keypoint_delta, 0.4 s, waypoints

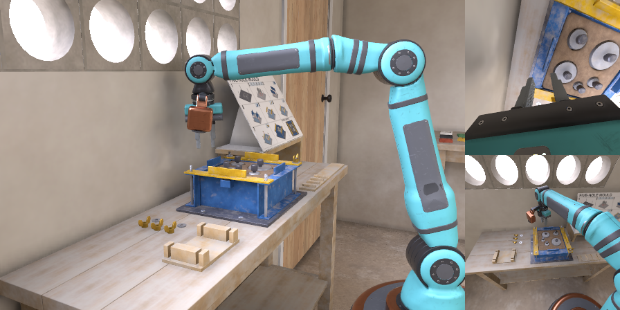R -84 211 1221, 3 100 6, 100 -4 5, 33. Camera 385, 0 20 98, 100 1 0

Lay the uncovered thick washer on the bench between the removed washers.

R573524645496498472490502502
